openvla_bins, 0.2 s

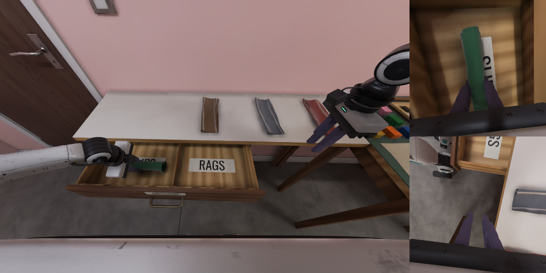R 365 27 453, 0 61 79, 2 -79 61, 24. L -308 137 632, 1 38 92, 3 -92 38, 29. Base. Head 0 52. Camera 1275, 0 -61 -79

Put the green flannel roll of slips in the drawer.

128 128 128 128 128 128 48 128 134 125 109 128 128 38 128 128 128 128 128
